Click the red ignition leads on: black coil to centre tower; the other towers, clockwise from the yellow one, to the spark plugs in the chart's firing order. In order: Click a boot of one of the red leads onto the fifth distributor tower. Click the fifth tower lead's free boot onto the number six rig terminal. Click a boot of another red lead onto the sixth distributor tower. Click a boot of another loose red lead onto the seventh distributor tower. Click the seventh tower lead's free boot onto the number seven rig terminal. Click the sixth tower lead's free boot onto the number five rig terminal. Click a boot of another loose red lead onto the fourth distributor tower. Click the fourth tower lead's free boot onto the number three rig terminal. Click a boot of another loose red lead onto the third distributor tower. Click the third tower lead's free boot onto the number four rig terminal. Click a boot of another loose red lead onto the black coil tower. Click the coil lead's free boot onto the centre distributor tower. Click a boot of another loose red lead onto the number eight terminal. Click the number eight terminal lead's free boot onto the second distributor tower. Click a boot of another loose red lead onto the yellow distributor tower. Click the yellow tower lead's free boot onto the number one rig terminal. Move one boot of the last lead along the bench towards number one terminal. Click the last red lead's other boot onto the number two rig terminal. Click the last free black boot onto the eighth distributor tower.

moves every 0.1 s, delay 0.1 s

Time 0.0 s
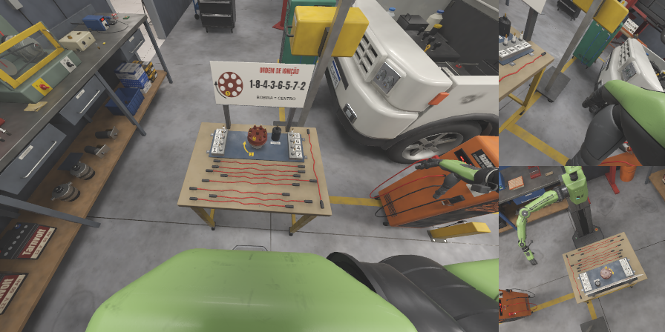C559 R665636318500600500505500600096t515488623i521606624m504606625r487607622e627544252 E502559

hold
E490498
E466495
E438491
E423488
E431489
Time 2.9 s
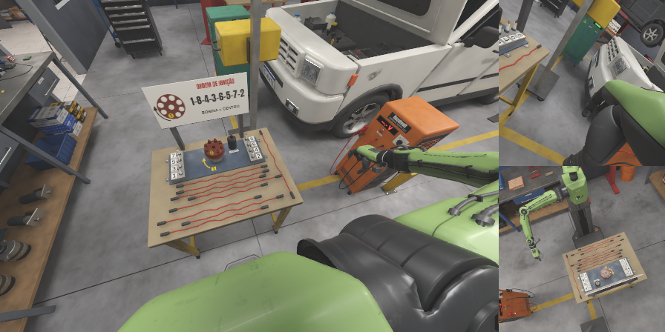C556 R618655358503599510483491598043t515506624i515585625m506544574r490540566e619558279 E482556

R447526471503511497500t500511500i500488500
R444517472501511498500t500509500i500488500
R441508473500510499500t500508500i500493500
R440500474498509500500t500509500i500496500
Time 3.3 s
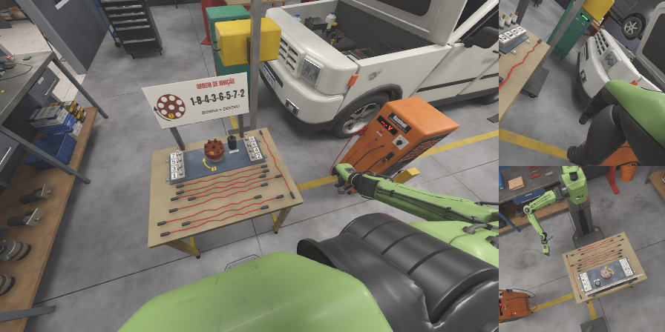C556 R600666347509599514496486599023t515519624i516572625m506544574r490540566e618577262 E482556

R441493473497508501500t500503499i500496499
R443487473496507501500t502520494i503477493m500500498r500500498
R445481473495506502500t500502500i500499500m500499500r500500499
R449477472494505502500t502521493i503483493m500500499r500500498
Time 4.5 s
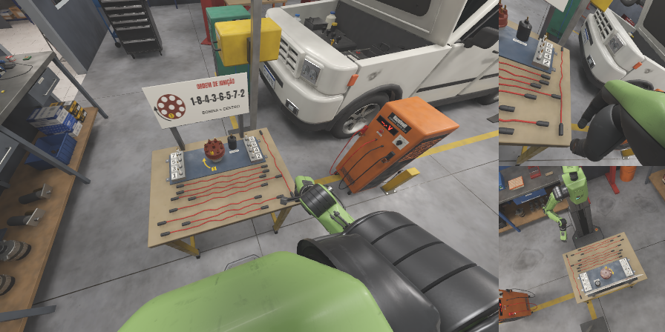C556 R547650320504600498517501599009t515529624i515564625m506544574r490541566e589616241 E482556

R500500500500500500500
hold
B501500505
B503500516
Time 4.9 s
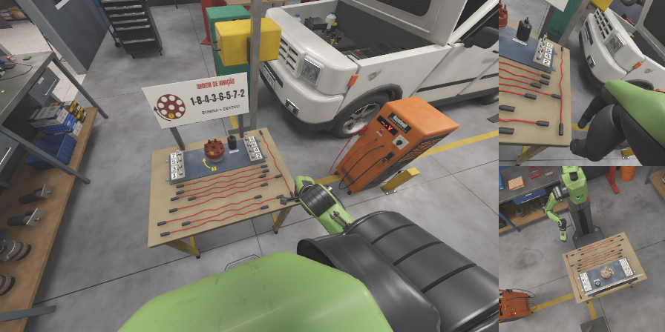C556 R547650320504600498517501599010t515529624i515564625m506544574r490541566e589616241 E482556

B506500530
B508500543
R498500502 B510501554
B512501564
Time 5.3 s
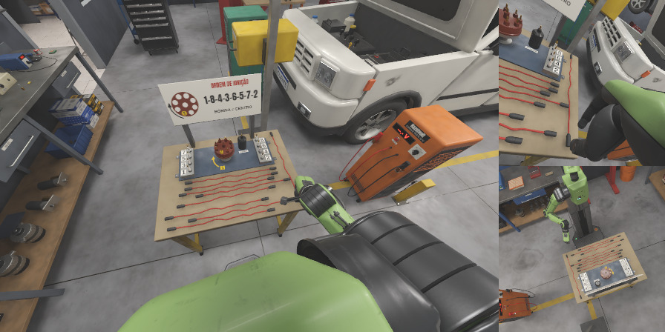C556 R547650320504600498517501599010t515529624i515564625m506544574r490541566e589616239 E482556

R498500500 B514501571
B515501576
B515501579
R499500501 B515501579
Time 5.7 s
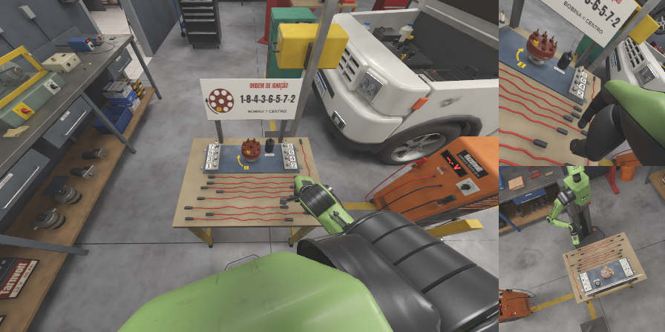C556 R547650320504600498517502599010t515529624i515564625m506544574r490541566e589617238 E482556

B515501576
B514501571
B512501564
B510501555
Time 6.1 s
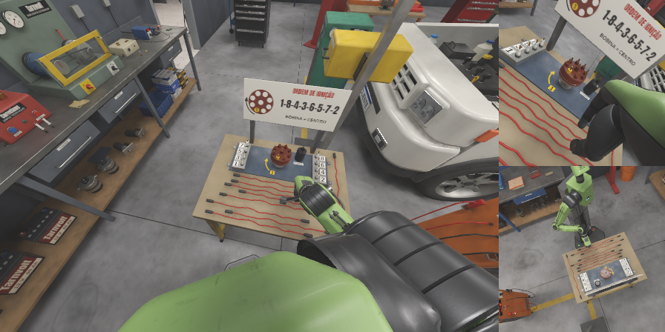C556 R547650320504600498517502599010t515529624i515564625m506544574r490541566e589617238 E482556

B509501545
R501500498 B507500532
B504500519
hold
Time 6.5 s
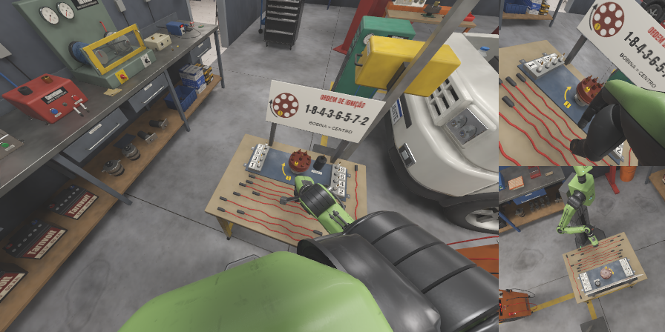C556 R547650320504600498517502599010t515529624i515564625m506544574r490541566e589617241 E482556

R501499498
hold
hold
hold
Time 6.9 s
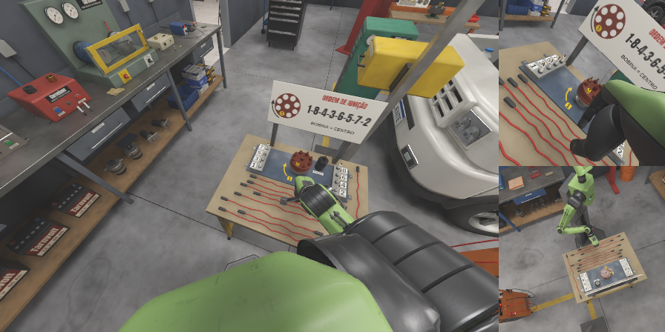C555 R547650320504600498517501599010t515529624i515564625m506544574r490541566e589616242 E482556

hold
R500502500
R500508499e500508500
R500515499e500516500
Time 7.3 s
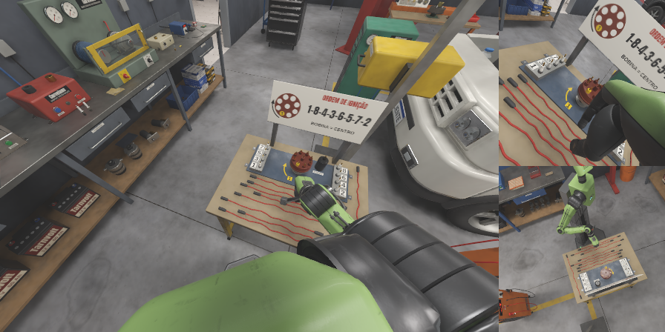C556 R547650320504600498517502599010t515529624i515564625m506544574r490541566e589616241 E482556

R500521500e500522500
R499525501e499523499
R499528500e498524498
R499527499e499523498
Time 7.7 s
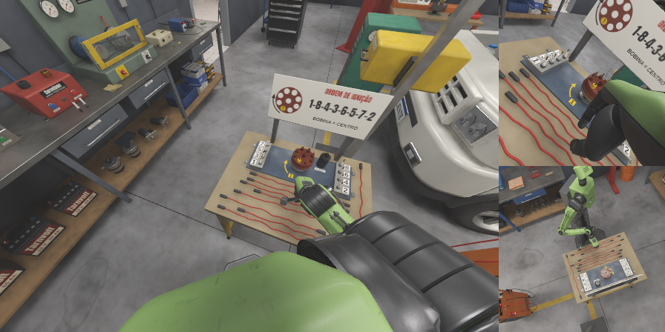C556 R547650320504600498517502599010t515529624i515564625m506544574r490541566e589616241 E482556

R500525499e500523499
R500523500e500523500
R499523500e499523500
R499524500e499524500
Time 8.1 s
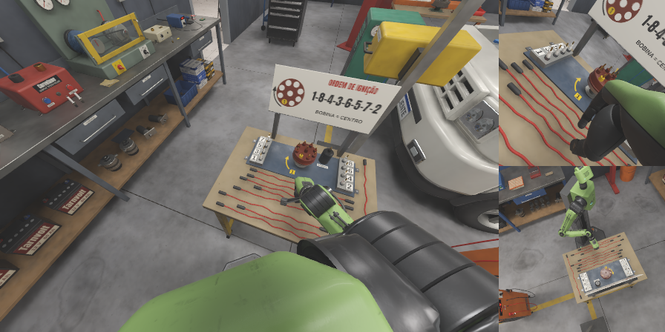C556 R547651320504600498517502599010t515529624i515564625m506544574r490541566e589615241 E482556

R499524500e499523500
R499522500e500523500
R499522500e500523500
R500522500e500523500
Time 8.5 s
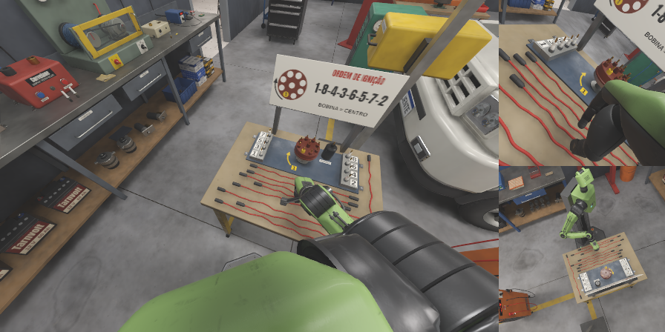C556 R547651320504600498517502599010t515529624i515564625m506544574r490541566e589615241 E482556

R500520500e500523501
R499514500e500519502
R499507500e500510501
hold
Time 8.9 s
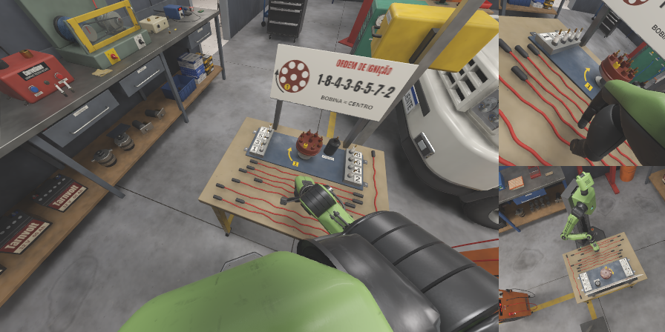C556 R547650320504600498517501599010t515529624i515564625m506544574r490541566e589616241 E482556

hold
R496508518502503503500
R491514537503506506500
R486517550504508508500
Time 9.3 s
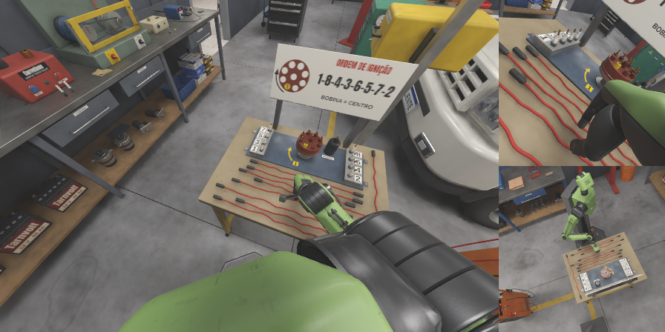C555 R546652325501600500519500598010t515529624i515564625m506544574r490541566e587618243 E482556

R483517553504508509500
R480515552504507510500
R478512550504506510500
R476509548504505510500
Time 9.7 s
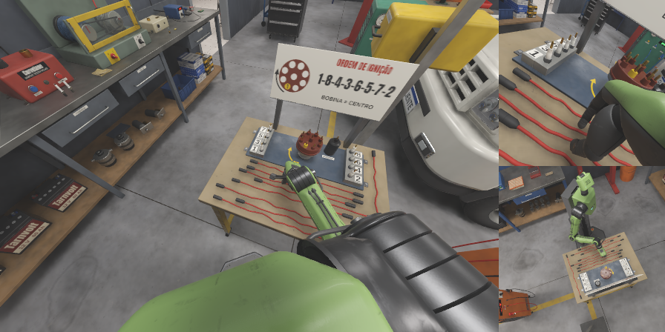C556 R539658343490599504529499596010t515529624i515564625m506544574r490541566e573627254 E482556

R474507545504504510500
R472504542504503510500
R471502538503503509500
R473500533502502508500
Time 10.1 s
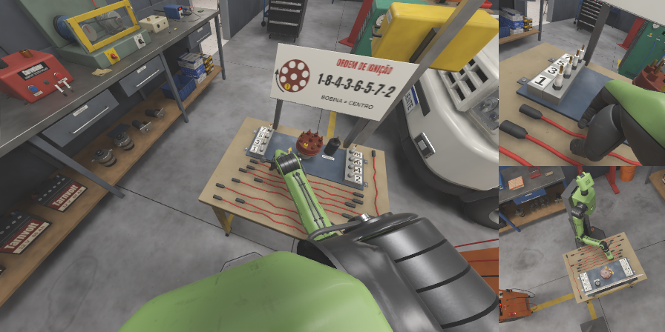C556 R526661365475596511535499594010t515529624i515564625m506544574r490541566e558630267 E482556

R475499528502501507500
R478498523502501506500
R482498517502500505500
R490498510
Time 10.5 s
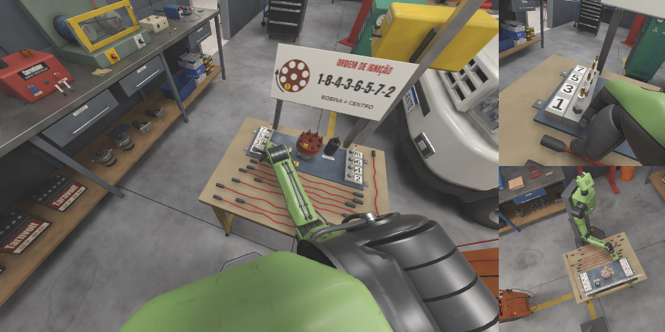C556 R516660376466593513537500593010t515529624i515564625m506544574r490541566e548629277 E482556

hold
hold
hold
hold
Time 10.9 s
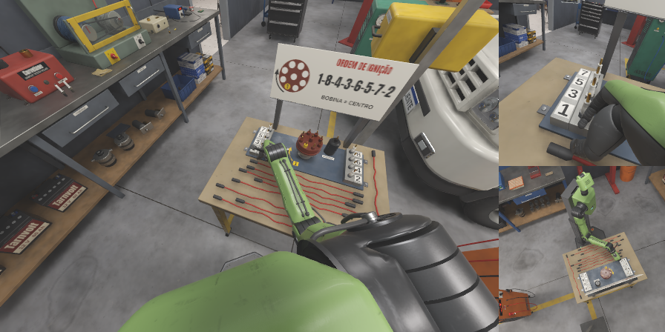C556 R514660378465592514537500593010t515529624i515564625m506544574r490541566e546629279 E482556

R493507494501501504500
R487514490502501507500
R488518490502500506500
R493517494502500504500
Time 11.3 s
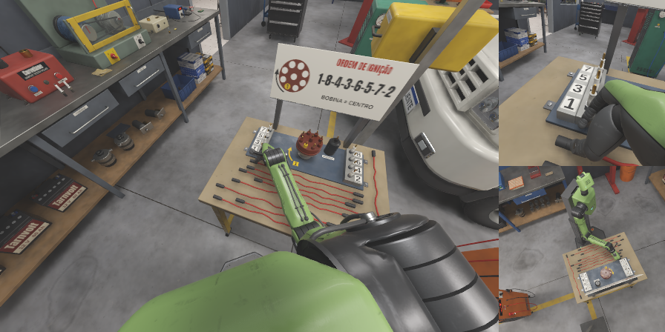C556 R510664376460590516538500593010t515529624i515564625m506544574r490541566e545630276 E482556

R497515498
R499512499
hold
R500506500
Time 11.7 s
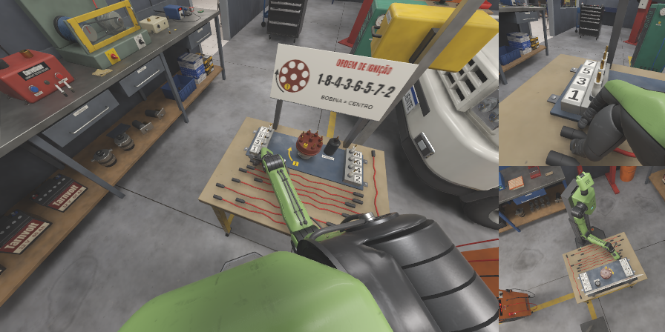C555 R509668375457589518538499593009t515529624i515564625m506543573r490541566e544631273 E482556

hold
Rt500504500i500497500
hold
Rt500504500i500496500
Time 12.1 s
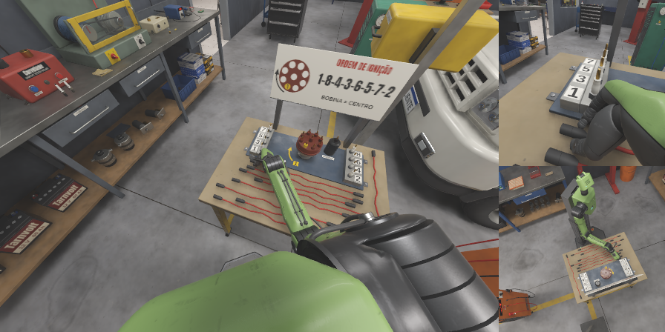C555 R510669375458589518538499593007t515531624i515563625m506542573r490541566e545631273 E482556

Rt499504500i500496500
Ri500496500
Rt500504499i501496499
Rt501512496i502488495m500501499r500500497
